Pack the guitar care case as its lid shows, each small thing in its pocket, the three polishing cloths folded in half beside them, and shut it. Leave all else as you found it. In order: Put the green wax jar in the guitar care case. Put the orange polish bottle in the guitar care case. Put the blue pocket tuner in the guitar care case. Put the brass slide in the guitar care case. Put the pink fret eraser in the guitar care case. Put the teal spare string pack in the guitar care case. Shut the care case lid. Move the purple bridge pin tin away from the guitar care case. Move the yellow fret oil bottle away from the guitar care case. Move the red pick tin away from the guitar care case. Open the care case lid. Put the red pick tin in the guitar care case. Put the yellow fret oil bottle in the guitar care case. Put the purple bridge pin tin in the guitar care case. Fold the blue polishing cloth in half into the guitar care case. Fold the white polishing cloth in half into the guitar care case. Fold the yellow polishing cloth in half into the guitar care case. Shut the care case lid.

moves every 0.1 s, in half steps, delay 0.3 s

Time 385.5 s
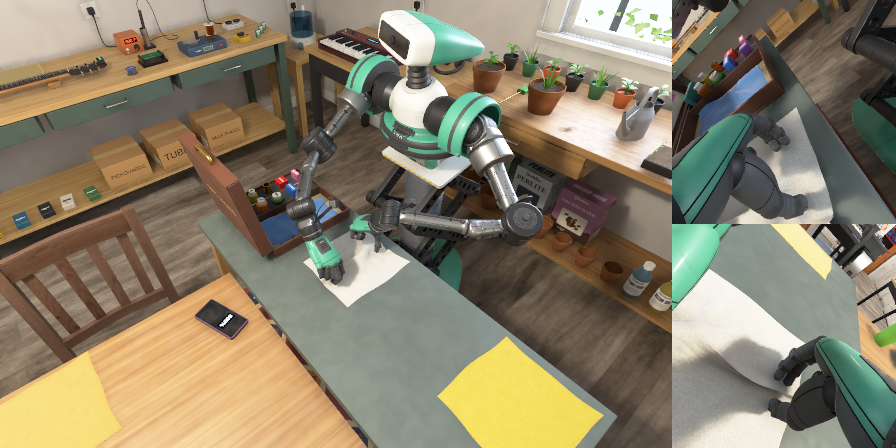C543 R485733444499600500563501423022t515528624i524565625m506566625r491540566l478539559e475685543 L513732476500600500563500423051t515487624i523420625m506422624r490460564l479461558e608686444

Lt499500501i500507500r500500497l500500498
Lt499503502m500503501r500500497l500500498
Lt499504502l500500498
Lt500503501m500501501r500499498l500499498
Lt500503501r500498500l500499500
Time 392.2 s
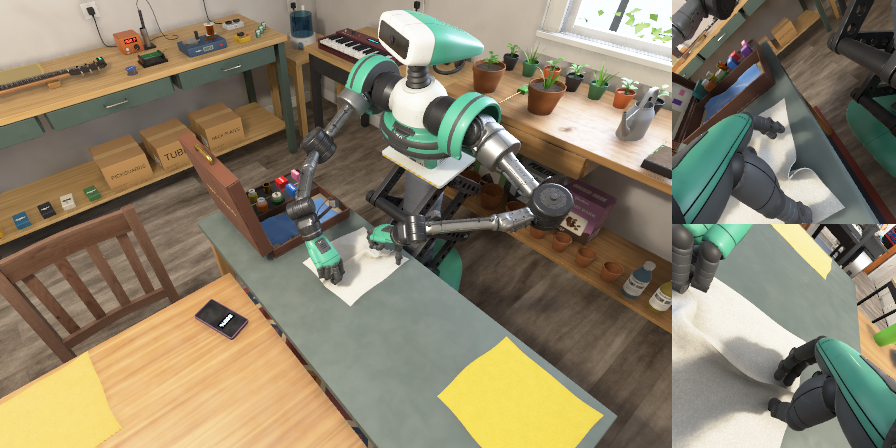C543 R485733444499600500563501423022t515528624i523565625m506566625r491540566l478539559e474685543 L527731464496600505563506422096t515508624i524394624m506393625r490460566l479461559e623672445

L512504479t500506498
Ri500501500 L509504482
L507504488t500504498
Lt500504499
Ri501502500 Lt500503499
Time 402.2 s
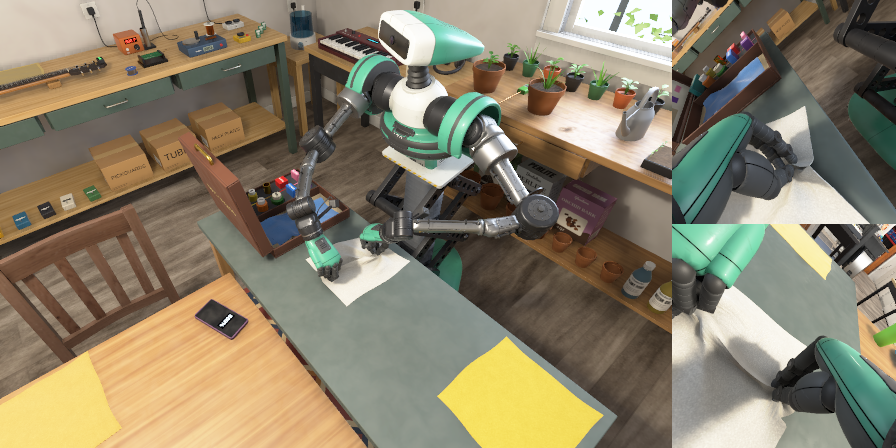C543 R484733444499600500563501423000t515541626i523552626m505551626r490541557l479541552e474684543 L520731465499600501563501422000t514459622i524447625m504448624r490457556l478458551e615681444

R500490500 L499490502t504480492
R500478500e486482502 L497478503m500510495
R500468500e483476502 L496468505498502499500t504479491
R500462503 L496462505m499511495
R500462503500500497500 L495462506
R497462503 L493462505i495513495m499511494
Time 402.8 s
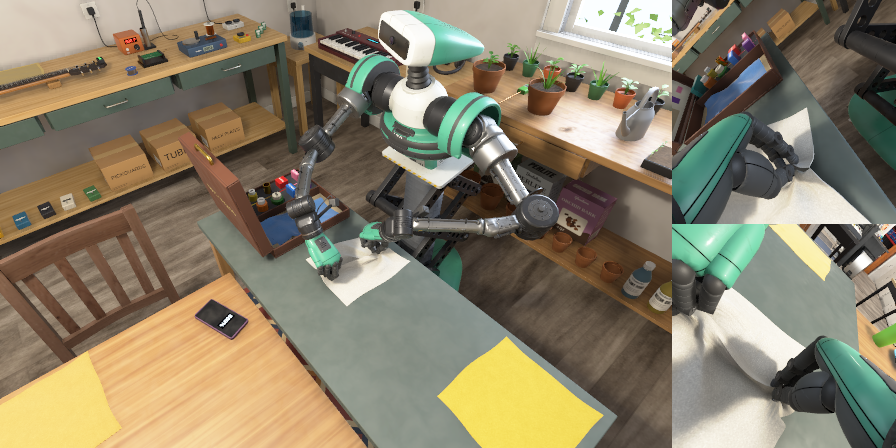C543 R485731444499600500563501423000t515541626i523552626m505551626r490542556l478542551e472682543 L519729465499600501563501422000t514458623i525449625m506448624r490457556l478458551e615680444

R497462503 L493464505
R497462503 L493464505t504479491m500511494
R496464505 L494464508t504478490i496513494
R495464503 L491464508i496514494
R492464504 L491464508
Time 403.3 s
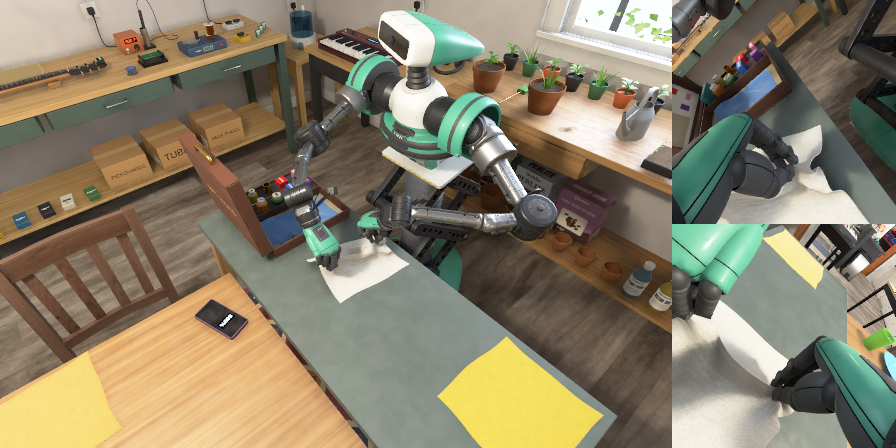C543 R484721444500600500563500423000t515541626i523552626m505551626r490542556l478542551e470678544 L518719466500600500563500422000t514459623i524449626m507449625r490457556l478458551e613679442

R493464505 L489464507
R492464507 L491466508
R492464507 L491464508
R493464505 L491464508
R492464504 L489464507
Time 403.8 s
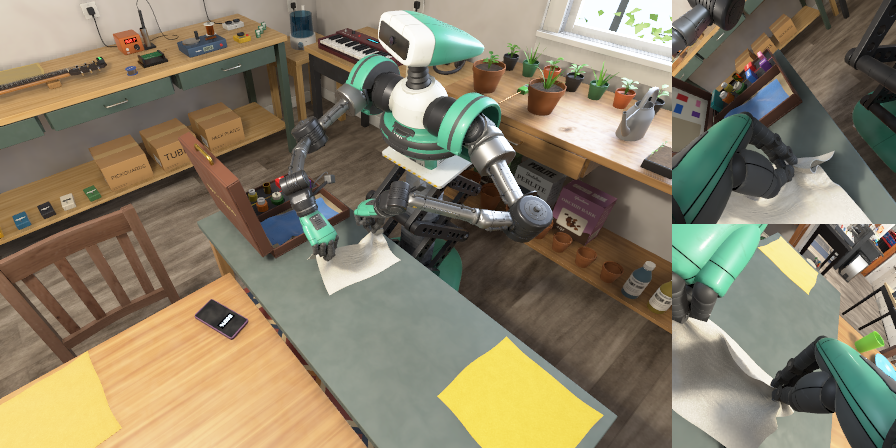C543 R482710445500600500563500423000t515541626i523552626m505551626r490542556l478542551e467674544 L515709469500600500563500422000t514459623i523448626m506449625r490457556l478458551e608679441

R492464504 L489466507
R493468505 L491468508
R495472503 L492472507498500499500
R495478503e495484503 L495480503
R499486502 L496488502
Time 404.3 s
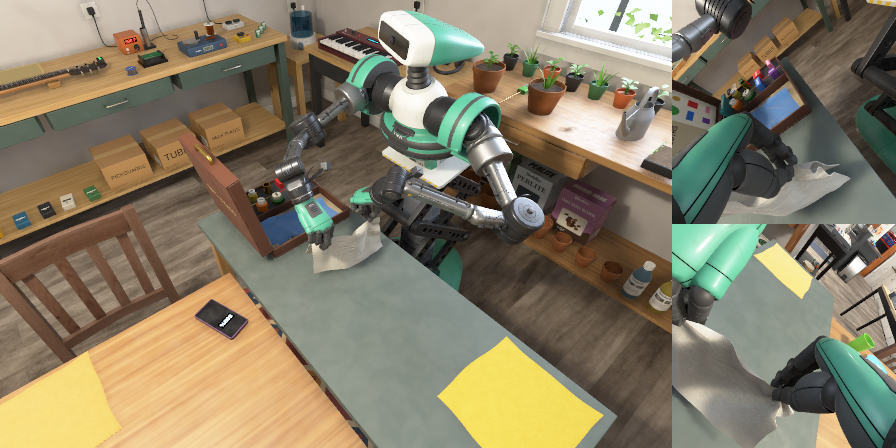C543 R480701447500600500563500422000t515541626i523552626m505551626r490542556l478542551e466670544 L513699471500600500563500422000t514459623i523448626m506449625r490457556l478458551e602679439

R499494502 L499494502
hold
hold
hold
hold
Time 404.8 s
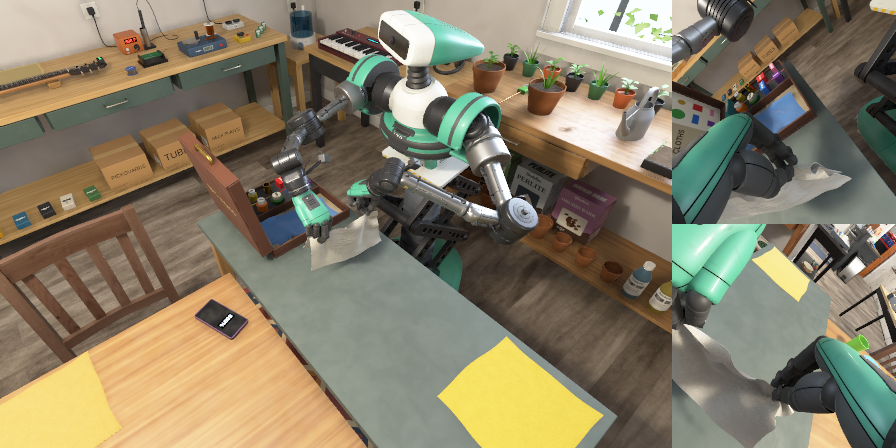C543 R479697447500600500563500423000t515541626i523552626m505551626r490542556l478542551e465668544 L511695471500600499563499422000t514459623i523448626m506449625r490457556l478458551e600679439

hold
hold
hold
hold
hold
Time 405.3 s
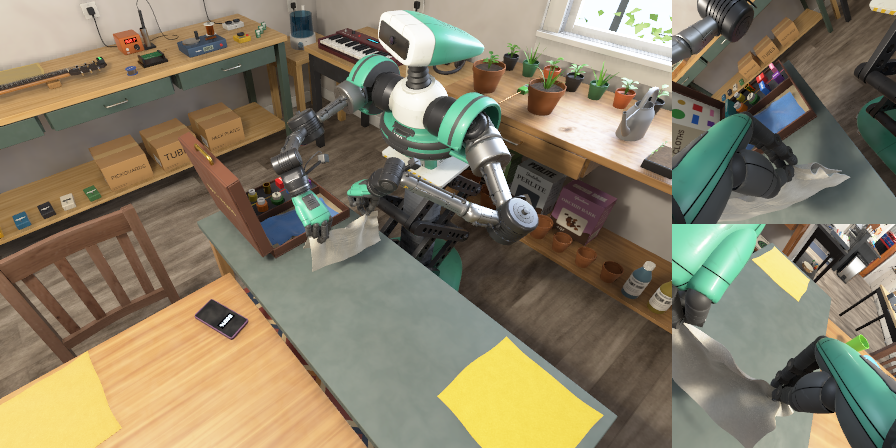C543 R479697447500600500563500423000t515541626i523552626m505551626r490542556l478542551e465668545 L511695471500600499563499422000t514459623i523448626m506449625r490457556l478458551e600679439

hold
hold
hold
hold
hold
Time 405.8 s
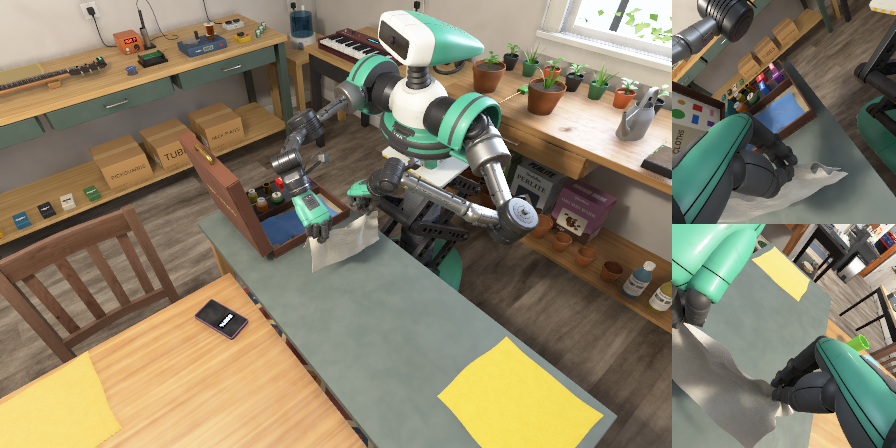C543 R479697447500600500563500423000t515541626i523552626m505551626r490542556l478542551e465668545 L511695471500600499563499422000t514459623i523448626m506449625r490457556l478458551e600679439

R497500503 L496500505
R492504507 L491504508
R483512515 L483510515
R475516521 L475514521
R471518523 L471516523
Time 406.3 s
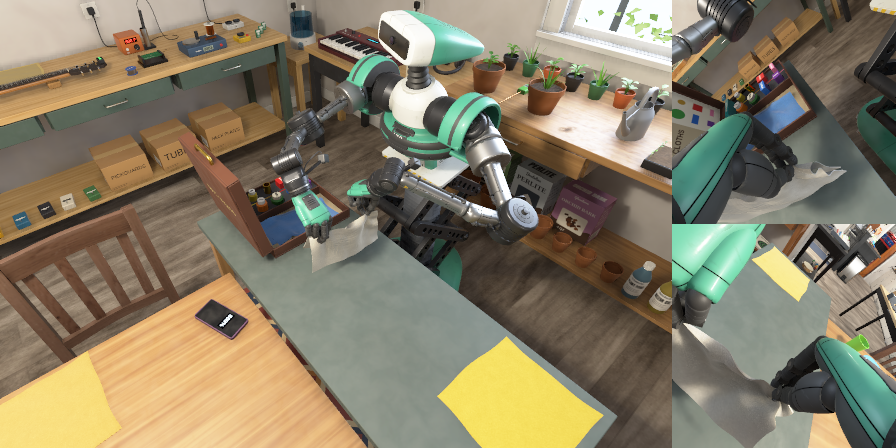C543 R479697447500600500563500423000t515541626i523552626m505551626r490542556l478542551e465668545 L511696472500600499563499422000t514459623i523448626m506449625r490457556l478458551e599679439

R471518523 L472516526
R473516524 L473518524
R473516524 L473518524502500501500
R473518524500502500500 L473516524
R474518523 L473516524
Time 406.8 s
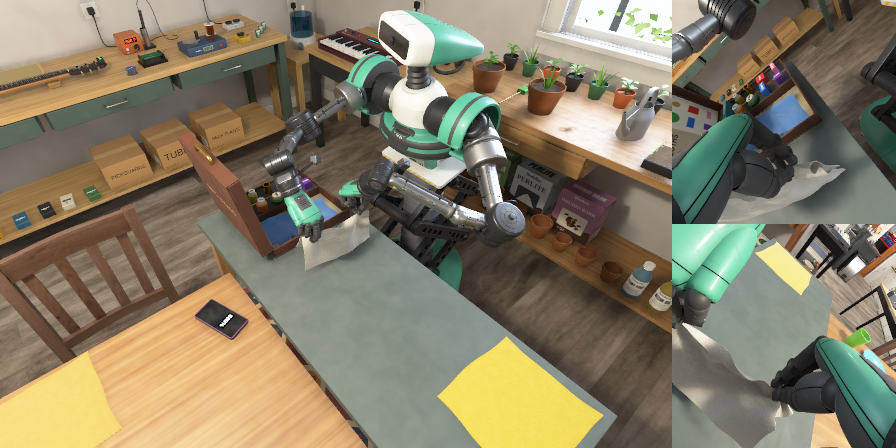C543 R472702453500600500563500422000t515541626i523552626m505551626r490542556l478542551e461672551 L504700477500600499563499422000t514459623i523448626m506449625r490457556l478458551e591683440

R473518524 L474516523
R473518524 L473518524
R476518524 L474518526
R476518524 L477518525
R476518527 L479518527
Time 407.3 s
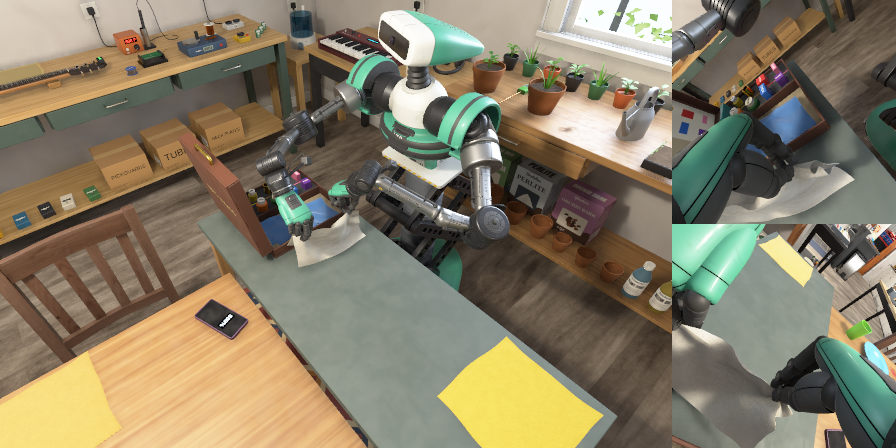C543 R464706460500600500562500422000t515541626i523552626m505551626r490542556l478542551e458675557 L497705484500600500563500422000t514459623i523448626m506449625r490457556l478458551e583687442

R476518527 L477518528
R477518528e489506527 L477518528
R477518528e490504528 L477518528e478504508
R477518528 L479518527
R479518527 L479518527
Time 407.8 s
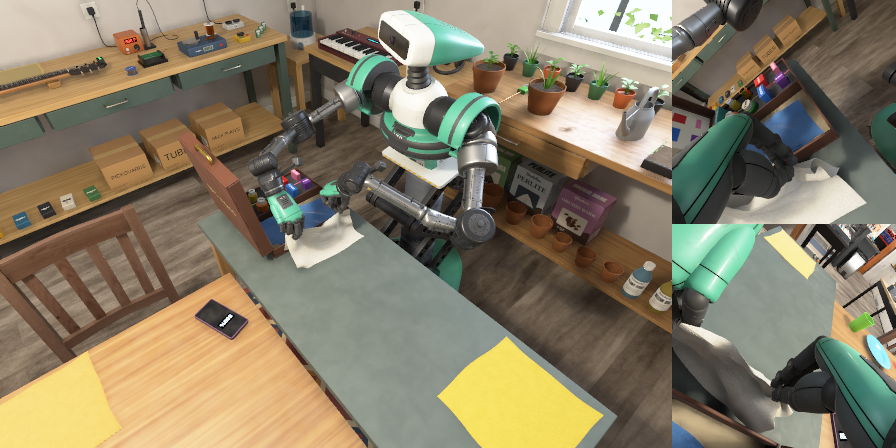C543 R458712466500600500563500422000t515541626i523552626m505551626r490542556l478542551e456678564 L490710491500600500563500422000t514459623i523448626m506449625r490457556l478458551e576690445

R477518528 L479518529
R476514530 L478516531
R476512530 L478514531
R476512530 L476510530
R476510530 L476508530
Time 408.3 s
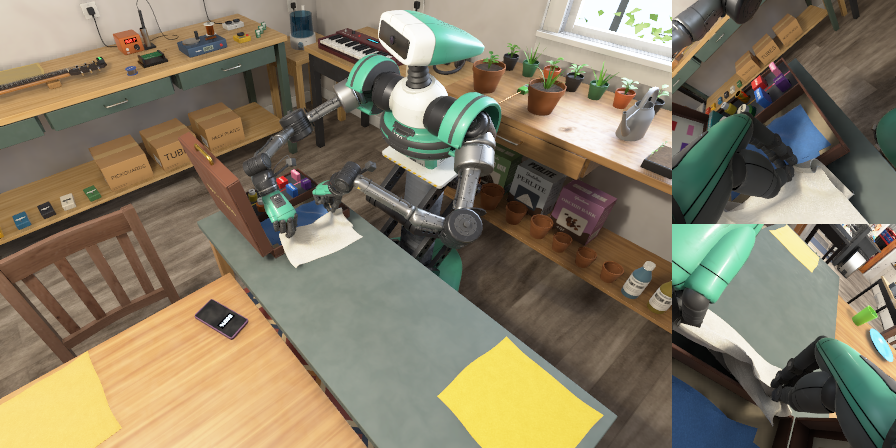C543 R452717474500600500563500422000t515541626i523552626m505551626r490542556l478542551e454680571 L484715498500600500563500422000t514459623i523448626m506449625r490457556l478458551e569692448

R475508531 L476510530
R476508530 L477508532
R475510531 L477508532
R477508532 L477508532
R475506531 L476506530
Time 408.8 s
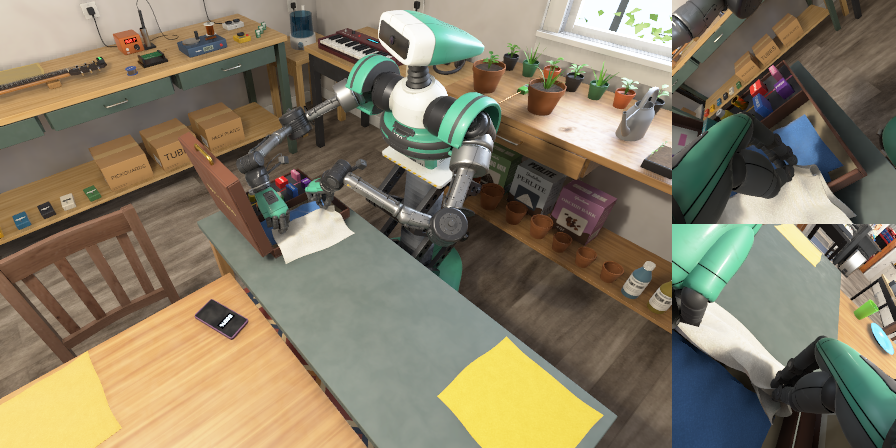C543 R445720482500600500562500422000t515541626i523552626m505551626r490542556l478542551e453682577 L477718506500600500563500422000t514459623i523448626m506449625r490457556l478458551e561694452

R476506530 L476506530
R476506530 L476506530
R477504528 L479504529
R480504525e495494519 L482502526
R488502518 L486502517
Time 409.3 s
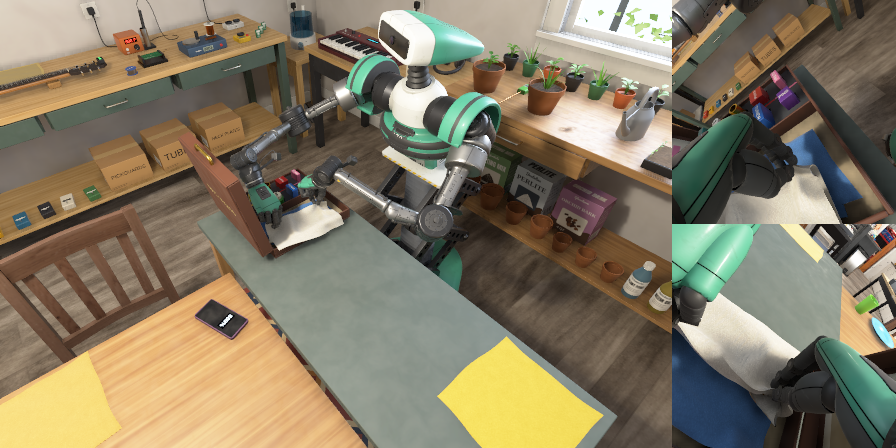C543 R438722490500600500563500422000t515541626i523552626m505551626r490542556l478542551e452682584 L470721514500600500563500422000t514459623i523448626m506449625r490457556l478458551e554695457

R492500509 L492500509
R497500503 L497500503
hold
hold
hold
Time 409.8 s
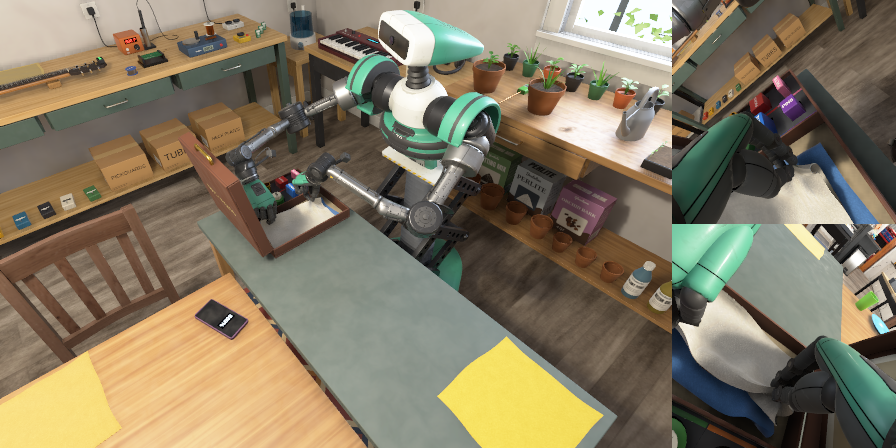C543 R435723495500600500563500422000t515541626i523552626m505551626r490542556l478542551e451682587 L467721519500600500563500422000t514459623i523448626m506449625r490457556l478458551e550695460

R503492497498500499500 L503492497
R505484494497500497500 L505484494
R512472489495500496500 L510472488
R515462484495500496500 L515462484
R515456481494500495500 L517456483
R515456481494498495500 L516456480
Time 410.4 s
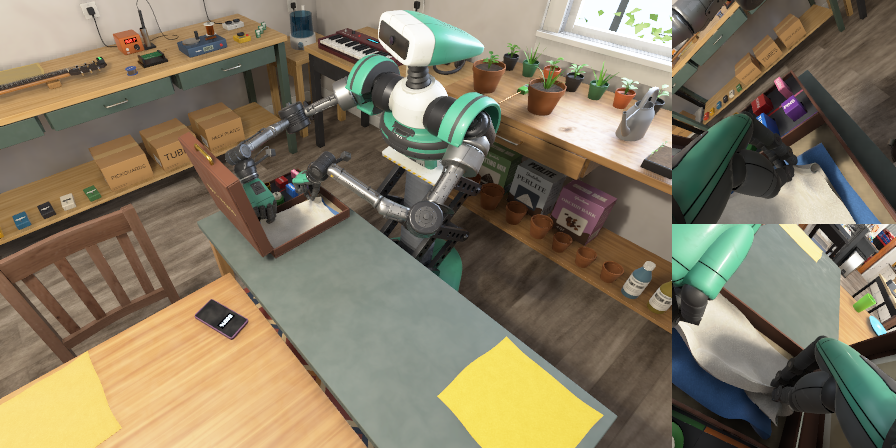C543 R436720494501600498562498422000t515541626i523552626m505551626r490542556l478542551e451681586 L467718518500600500563500422000t514459623i523448626m506449625r490457556l478458551e551694459

R515458484494498495500 L516456480
R517456483494500495500 L516458480
R517456483494500495500 L515458481
R515456481495500493500 L515456481
R515458481494500495500 L516458480
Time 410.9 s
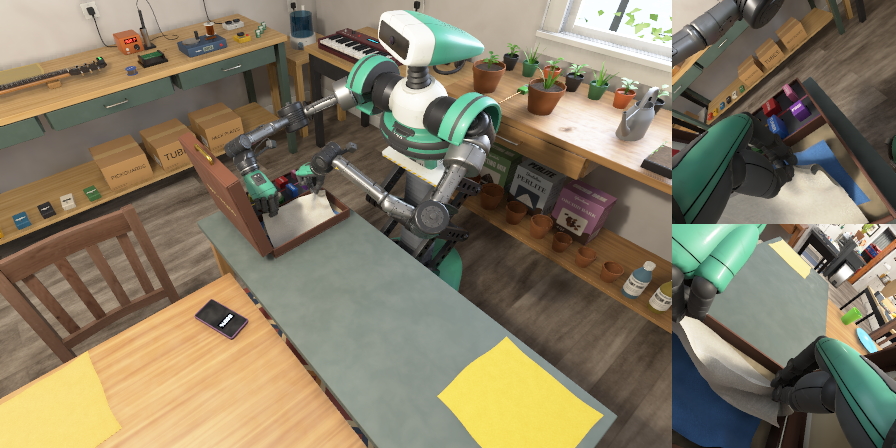C543 R439709489505600493563491423000t515541626i523552626m505551626r490542556l478542551e451680584 L472708513500600500563501422000t514459623i523448626m506449625r490457556l478458551e552691455

R516460480492500494500 L518460478
R522468476492500494500 L520466475
R523476475492500494500e500492487 L523474472
R527482470492500494500 L528484469
R529488467492500494500 L530490465
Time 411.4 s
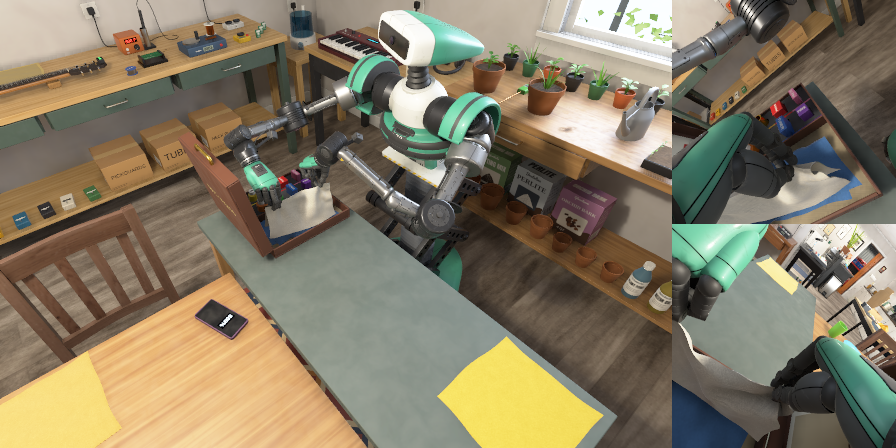C543 R445697483511598486562482424000t515541626i523552626m505551626r490542556l478542551e451677579 L477696507499600500563501422000t514459623i523448626m506449625r490457556l478458551e555686451

R530494465492500494500 L532494464
R530498465492500494500 L530496463
R530502465491500492500 L530502463
R530506465491500492500 L532506464
R532510467492500494500 L530510465e544498484
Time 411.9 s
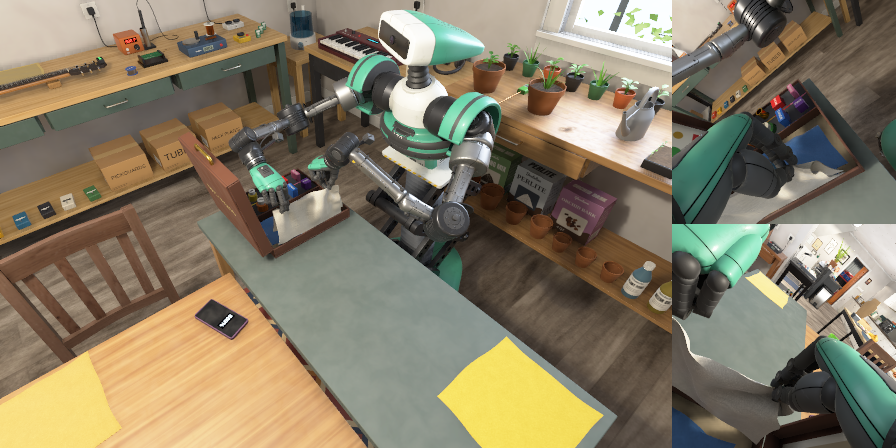C543 R452695474517596480561474425000t515541626i523552626m505551626r490542556l478542551e452678575 L485693498499600500563501422000t514459623i523448626m506449625r490457556l478458551e563686446

R530514465491500495500 L530514465
R527516470493500497500 L528514469
R523514475494500495500 L524512473
R517508483 L517510483
R510504490497500497500 L509506489
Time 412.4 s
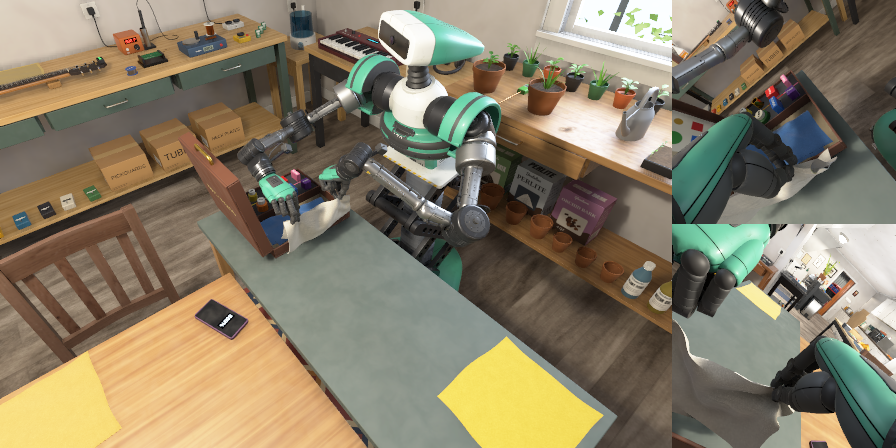C543 R460697465522594473559465427000t515541626i523552626m505551626r490542556l478542551e455682571 L492696489500600500563500422000t514459623i523448626m506449625r490457556l478458551e573686443

R504502495 L504502495
hold
hold
hold
hold
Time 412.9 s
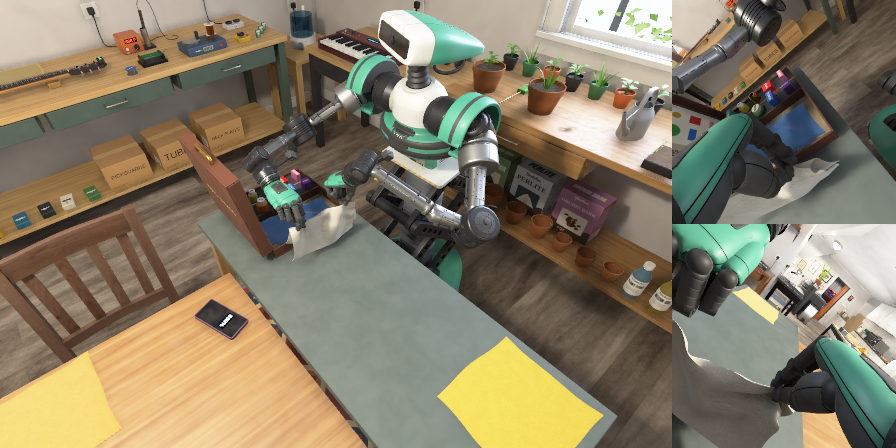C543 R463699461524592470558462428000t515541626i523552626m505551626r490542556l478542551e457684568 L495698485500600500563500422000t514459623i523448626m506449625r490457556l478458551e579686442

hold
hold
hold
hold
hold
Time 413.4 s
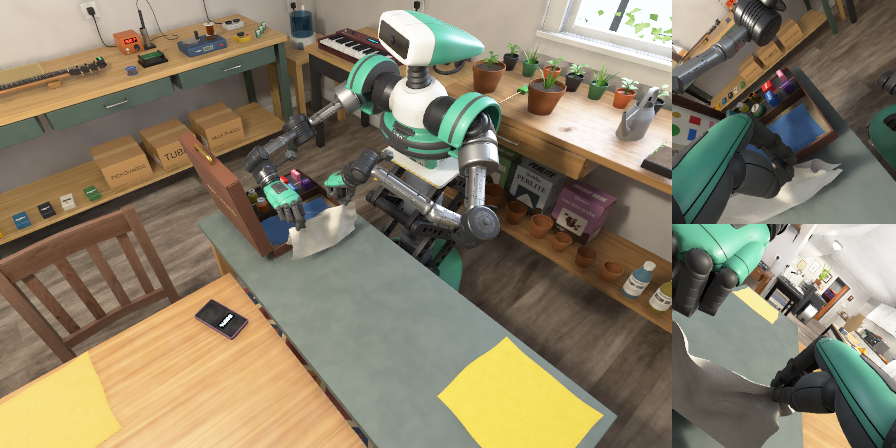C543 R463699461524592470558462428000t515541626i523552626m505551626r490542556l478542551e457684568 L495698485500600500563500422000t514459623i523448626m506449625r490457556l478458551e579686442

hold
hold
hold
hold
hold
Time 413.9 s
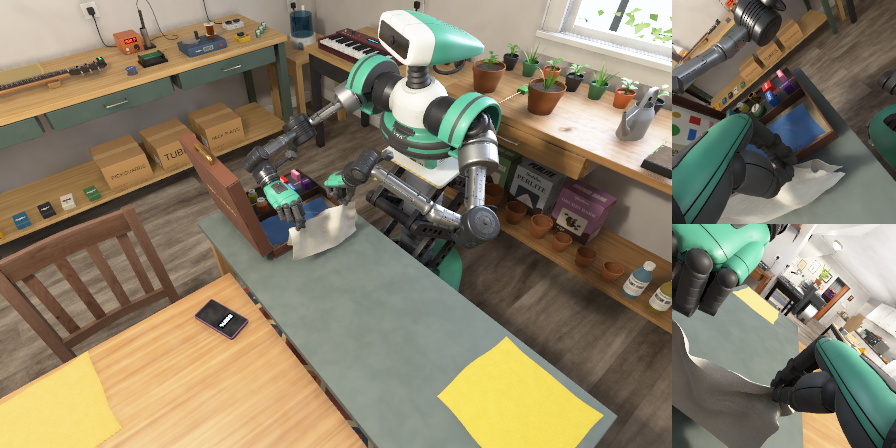C543 R463699461524592470558462428000t515541626i523552626m505551626r490542556l478542551e457684568 L495698485500600500563500422000t514459623i523448626m506449625r490457556l478458551e579686442

hold
hold
hold
hold
hold
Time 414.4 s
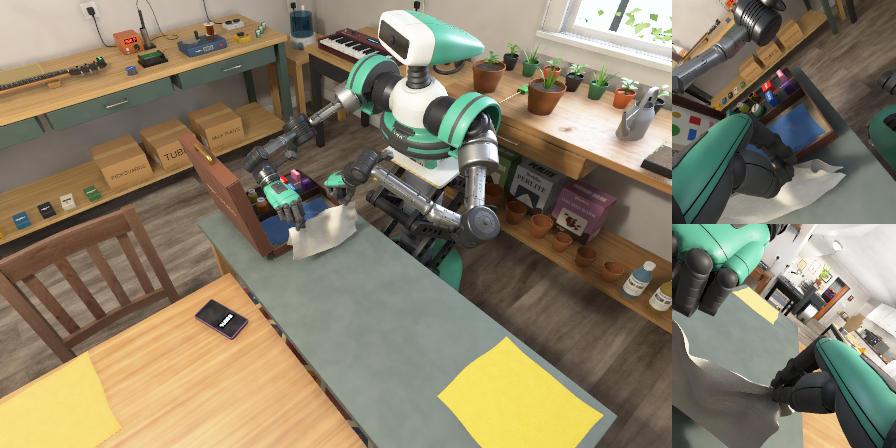C543 R463699461524592470558462428000t515541626i523552626m505551626r490542556l478542551e457684568 L495698485500600500563500422000t514459623i523448626m506449625r490457556l478458551e579686442

hold
hold
hold
hold
hold
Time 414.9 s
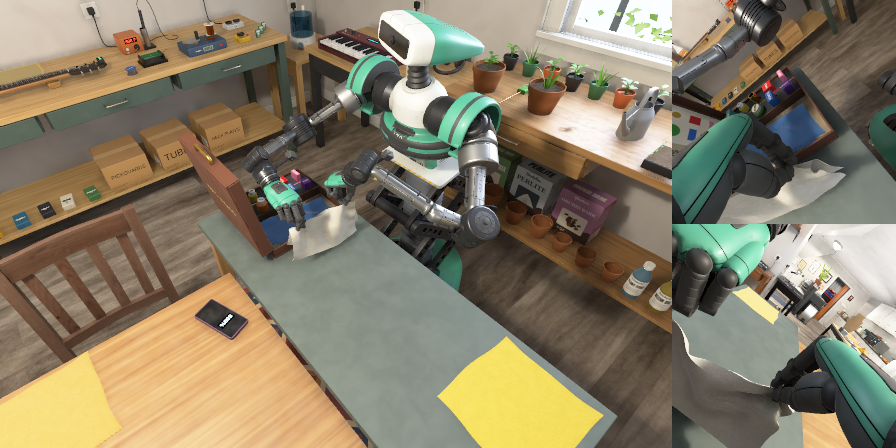C543 R463699461524592470558462428000t515541626i523552626m505551626r490542556l478542551e457684568 L495698485500600500563500422000t514459623i523448626m506449625r490457556l478458551e579686442

hold
hold
hold
hold
R500504503498500499500 L499504502
R498510506497500497500 L496510505
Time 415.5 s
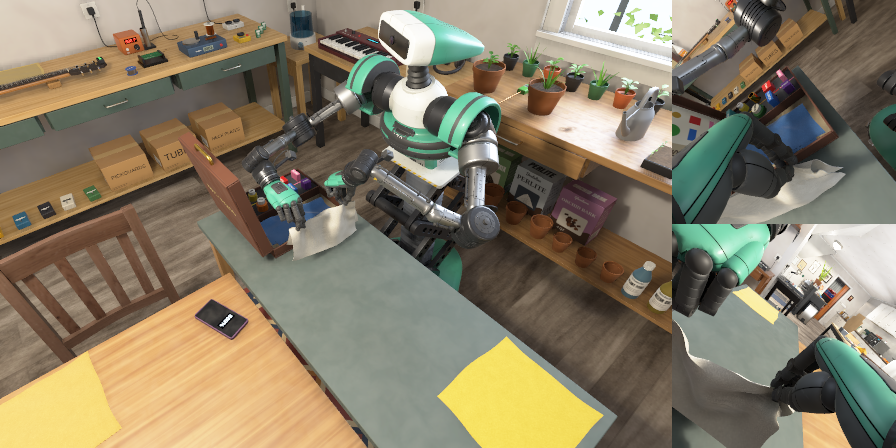C543 R463699461524592470558462428000t515541626i523552626m505551626r490542556l478542551e457684568 L495698485500600500563500422000t514459623i523448626m506449625r490457556l478458551e579686442

R492522509492500494500 L494522508
R490528512489500491500 L490530512498498499500
R489532514489500491500 L487532516
R487530516491500492500 L486530517
R485528519494500495500 L487528520
R484524520495500496500 L484526523
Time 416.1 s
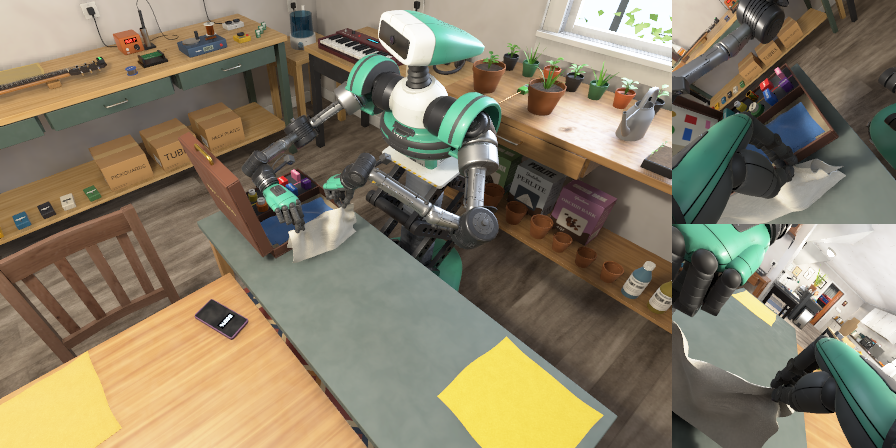C543 R462704463528589465556455431000t515541626i523552626m505551626r490542556l478542551e458690572 L493703487501600500563499423000t514459623i523448626m506449625r490457556l478458551e578689443

R482522522497500497500e498508522 L481522523
R481522523497500497500 L480522525
R481520523 L480522525
R481518523498500499500 L480520525
R481518523 L479518527
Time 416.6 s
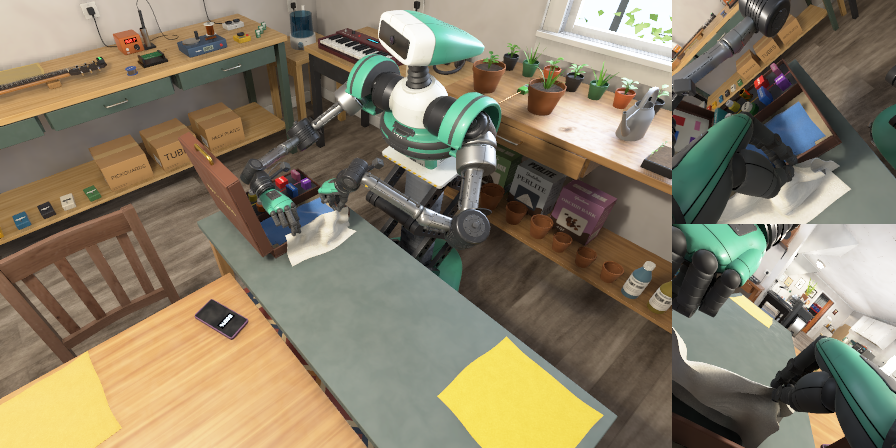C543 R458710468532586461554449433000t515541626i523552626m505551626r490542556l478542551e459693576 L489710492501600500563499423000t514459623i523448626m506449625r490457556l478458551e575691446

R480516525498500499500 L479518527
R479512527 L479514529
R479510527 L479512529
R479508527 L477510528
R477508528 L476510530
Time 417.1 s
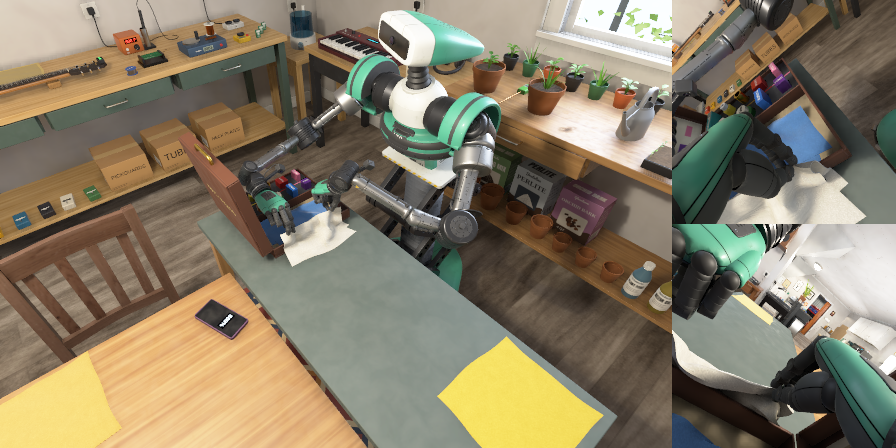C543 R452716475533585459553447434000t515541626i523552626m505551626r490542556l478542551e459695582 L483716500501600500563499423000t514459623i523448626m506449625r490457556l478458551e567695450

R477508528 L476510530
R477506528 L476508530
R479504529 L476508530
R479504527502500501500 L476508530
R479504527503500503500 L478508531
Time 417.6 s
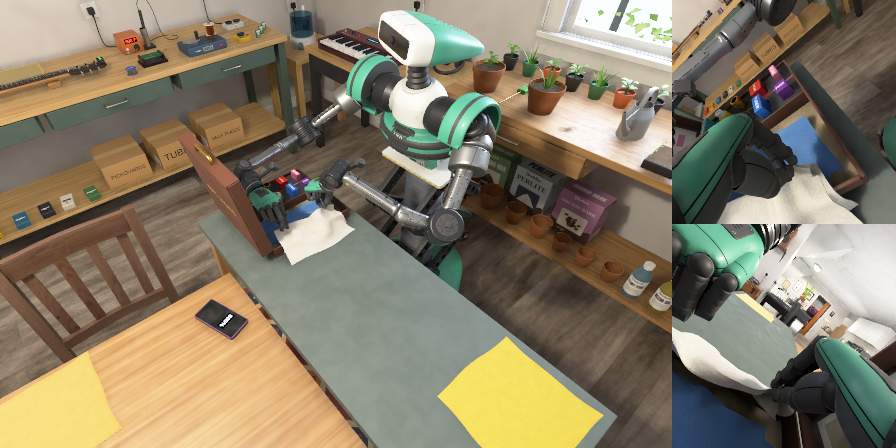C543 R446718482533585459553447434000t515541626i523552626m505551626r490542556l478542551e459695586 L477719508501600500563499423000t514459623i523448626m506449625r490457556l478458551e560696454

R477500528503500503500e490486515 L476508530
R477500528505500504500 L476508530
R479500527505500504500 L476508530
R483500525505500504500 L479508527
R482498522 L482504522
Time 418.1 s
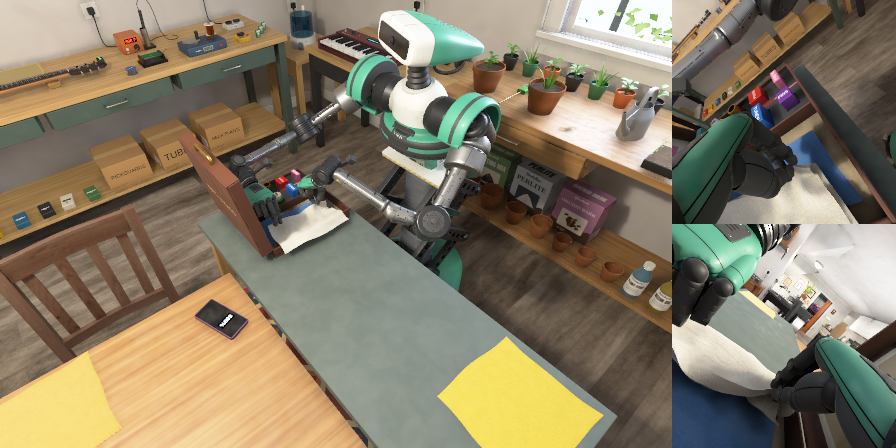C543 R440719490532586460554449433000t515541626i523552626m505551626r490542556l478542551e457693590 L470721516501600500563499423000t514459623i523448626m506449625r490457556l478458551e553697460

R487500516502500501500 L487502516
R495500509503498500500 L492502509
R499500504
hold
L502498501
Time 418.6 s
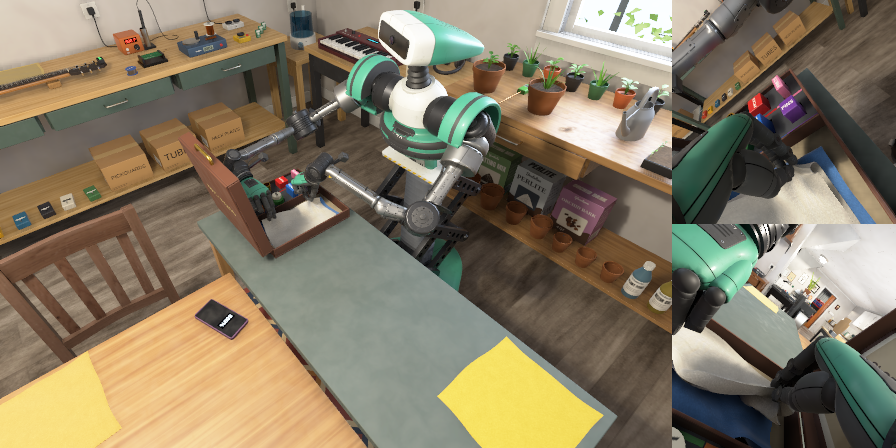C543 R435719495529588463555452431000t515541626i523552626m505551626r490542556l478542551e456692592 L465723521501600500563499423000t514459623i523448626m506449625r490457556l478458551e549697463

hold
R500498500
hold
L499498502502500501500
R497498503500502503500 L497498503
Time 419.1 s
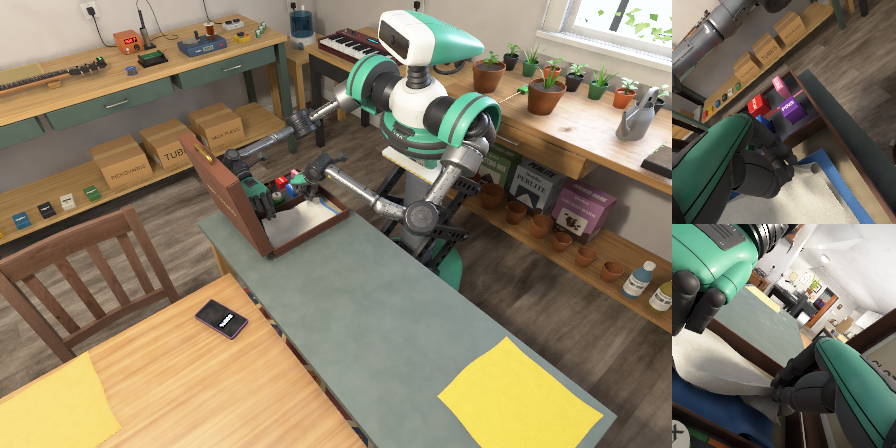C543 R435719496530588464556453431000t515541626i523552626m505551626r490542556l478542551e456692592 L465723522501600500563499423000t514459623i523448626m506449625r490457556l478458551e548697463

R494498508502502504500 L495496506503500503500
R490496512505500504500 L494492511505500504500
R489496514506500505500 L493490512506502505500
R489496514506500505500 L491490511506502505500
R491498511 L494492508505500504500
R494498508502500501500 L498496506503500503500
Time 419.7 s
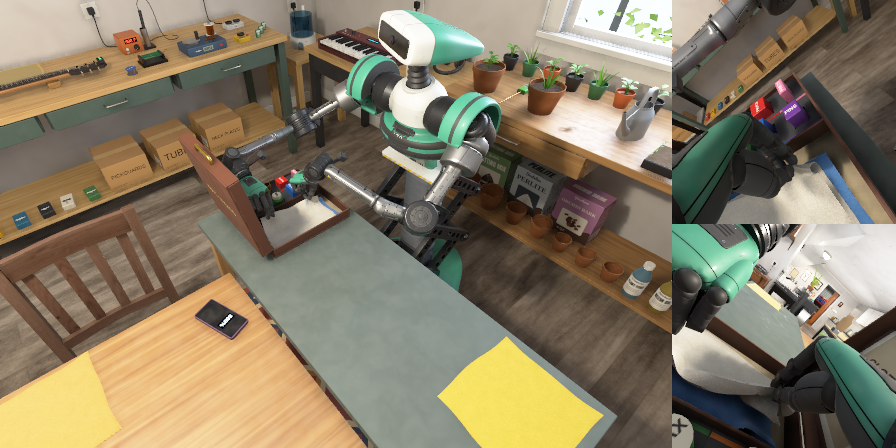C543 R433719498527590466556456430000t515541626i523552626m505551626r490542556l478542551e455690593 L463722523498600503563503423000t514459623i523448626m506449625r490457556l478458551e548697464

L499498504
R499498502502500501500 L499498502
hold
hold
hold
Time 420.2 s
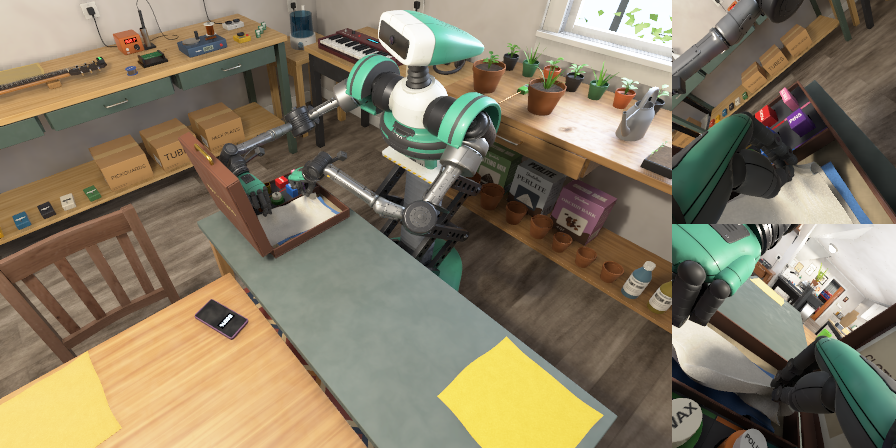C543 R432719500525591468557459429000t515541626i523552626m505551626r490542556l478542551e455690594 L462721525496600506562507422000t514459623i523448626m506449625r490457556l478458551e548698465

R503502500503500503500 L501502498
R505504497506500505500 L503502497
R506510492512500510500 L504504495496500499500
R508516491519500515500 L505506494494500498500
R509520489522500518500 L505508494495498496500
R509520492522500518500 L506508492495498496500
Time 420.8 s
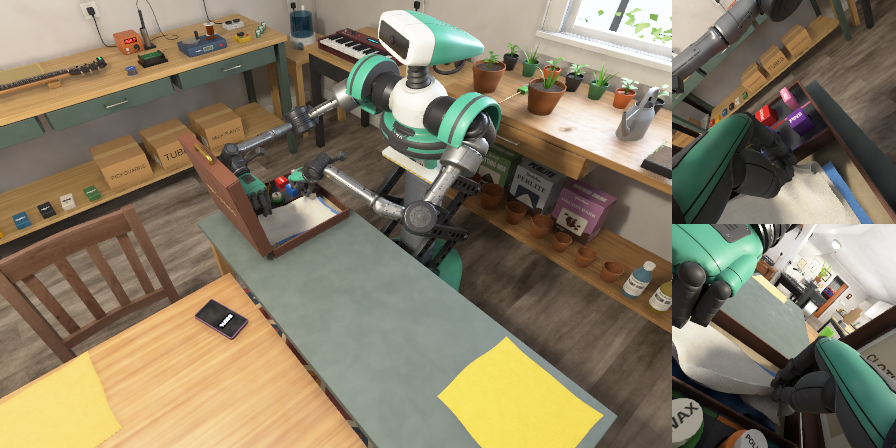C543 R432720500523593472558464427000t515541626i523552626m505551626r490542556l478542551e454689593 L462721525496600505563507422000t514459623i523448626m506449625r490457556l478458551e548698465

R508518491517500517500 L507508495
R506518492514500514500 L505506497497500497500
R504512495512500510500 L503504497
R501506498508502506500 L503500497498500499500
R501504498i497484493
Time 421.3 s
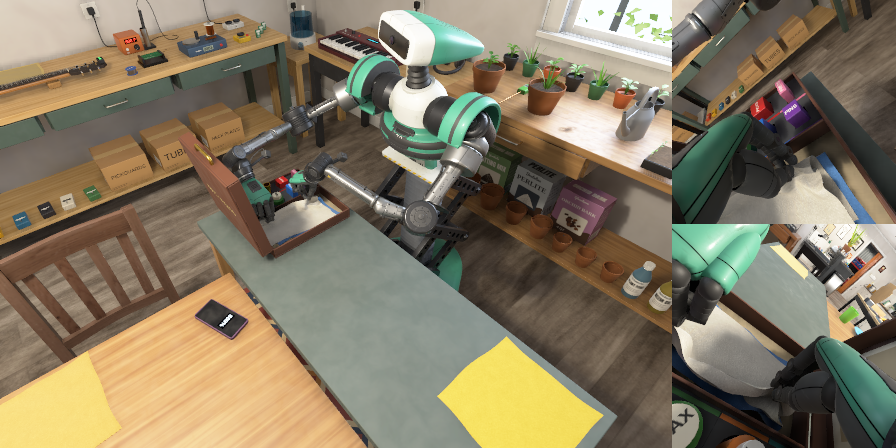C543 R434725498508599489562486423000t515541626i523552626m505551626r490542556l478542551e453687590 L464723523499600501563502423000t514459623i523448626m506449625r490457556l478458551e548697464

L502500501
R502500501
Ri493486494
hold
Rt500527488i493487495m500491494l500500501
